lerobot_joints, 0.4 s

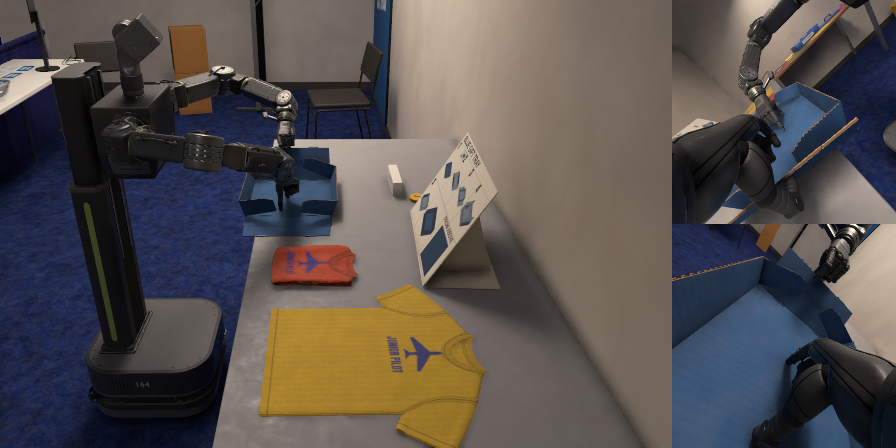R joints 100 38 -118 100 118 -34 -37, 496 -64 12, 1 1 -100, 17 99 1, 58, tips 14 -10 102, 13 86 105, 5 37 63, -8 34 56, -18 33 50. L joints 94 62 -103 99 141 -56 -74, 474 185 78, 0 -26 -96, 0 96 -26, 27, tips 12 -12 90, 13 -67 91, 5 -37 62, -8 -34 56, -18 -33 50. Torso joints 603. Base. Camera 628 -1746 808, 2 89 -46, 100 -2 1
{"right_j1.pos": 100.1, "right_j2.pos": 38.4, "right_j3.pos": -117.6, "right_j4.pos": 99.8, "right_j5.pos": 117.7, "right_j6.pos": -34.3, "right_j7.pos": -37.1, "right_grip.pos": 73, "right_thumb_x.pos": 13.6, "right_thumb_y.pos": -9.6, "right_thumb_z.pos": 102.2, "right_index_x.pos": 12.8, "right_index_y.pos": 86.0, "right_index_z.pos": 104.7, "right_middle_x.pos": 5.1, "right_middle_y.pos": 36.8, "right_middle_z.pos": 62.5, "right_ring_x.pos": -8.2, "right_ring_y.pos": 33.8, "right_ring_z.pos": 55.9, "right_little_x.pos": -18.2, "right_little_y.pos": 32.8, "right_little_z.pos": 50.4, "left_j1.pos": 94.2, "left_j2.pos": 62.4, "left_j3.pos": -102.6, "left_j4.pos": 99.0, "left_j5.pos": 140.5, "left_j6.pos": -56.0, "left_j7.pos": -73.6, "left_grip.pos": 34, "left_thumb_x.pos": 12.5, "left_thumb_y.pos": -11.9, "left_thumb_z.pos": 90.3, "left_index_x.pos": 13.1, "left_index_y.pos": -66.9, "left_index_z.pos": 90.9, "left_middle_x.pos": 4.9, "left_middle_y.pos": -36.7, "left_middle_z.pos": 62.4, "left_ring_x.pos": -8.2, "left_ring_y.pos": -34.2, "left_ring_z.pos": 55.8, "left_little_x.pos": -17.8, "left_little_y.pos": -32.9, "left_little_z.pos": 50.2, "t1.pos": 602.9, "forward.pos": 0.0, "left.pos": 0.0, "turn_left.pos": 0.0}

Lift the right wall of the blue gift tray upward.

{"right_j1.pos": 98.2, "right_j2.pos": 39.0, "right_j3.pos": -117.3, "right_j4.pos": 99.4, "right_j5.pos": 118.0, "right_j6.pos": -33.5, "right_j7.pos": -38.8, "right_grip.pos": 54, "right_thumb_x.pos": 14.5, "right_thumb_y.pos": -6.7, "right_thumb_z.pos": 102.8, "right_index_x.pos": 13.6, "right_index_y.pos": 75.6, "right_index_z.pos": 107.1, "right_middle_x.pos": 5.1, "right_middle_y.pos": 36.8, "right_middle_z.pos": 62.8, "right_ring_x.pos": -8.2, "right_ring_y.pos": 33.8, "right_ring_z.pos": 56.1, "right_little_x.pos": -17.9, "right_little_y.pos": 32.3, "right_little_z.pos": 49.9, "left_j1.pos": 97.2, "left_j2.pos": 56.9, "left_j3.pos": -103.9, "left_j4.pos": 94.9, "left_j5.pos": 140.4, "left_j6.pos": -56.4, "left_j7.pos": -70.8, "left_grip.pos": 33, "left_thumb_x.pos": 11.5, "left_thumb_y.pos": -12.5, "left_thumb_z.pos": 89.6, "left_index_x.pos": 12.9, "left_index_y.pos": -66.9, "left_index_z.pos": 90.9, "left_middle_x.pos": 4.9, "left_middle_y.pos": -36.7, "left_middle_z.pos": 62.7, "left_ring_x.pos": -8.2, "left_ring_y.pos": -34.2, "left_ring_z.pos": 55.8, "left_little_x.pos": -18.1, "left_little_y.pos": -32.4, "left_little_z.pos": 49.9, "t1.pos": 601.8, "forward.pos": -0.1, "left.pos": -0.1, "turn_left.pos": 0.0}
